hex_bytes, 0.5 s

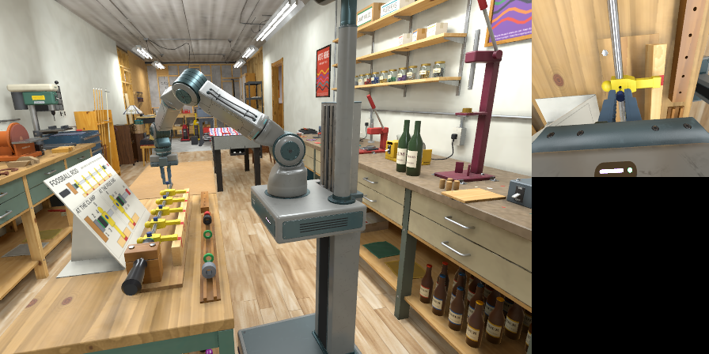R -446 337 1277, 1 100 0, 98 -1 20, 12. Base. Camera 457, -1 25 97, 100 3 0

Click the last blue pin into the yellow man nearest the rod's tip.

8077FB84C800800800FFF800800800
